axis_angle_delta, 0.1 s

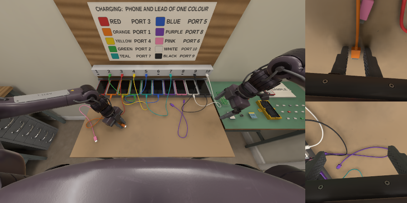R 410 -359 177, 3 25 -97, -99 12 0, 110. L 379 196 15, -16 -35 -92, 91 -42 0, 26. Base. Head 0 55. Camera 126 -1 639, 57 0 -82, 0 -100 0

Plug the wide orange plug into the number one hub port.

right position: 0.0 0.0 0.0
left position: 0.0 0.0 -0.1; rotation: -0.43 -0.90 -0.08 0.1; gripper: 0.0
base: 0.0 0.0 0.0
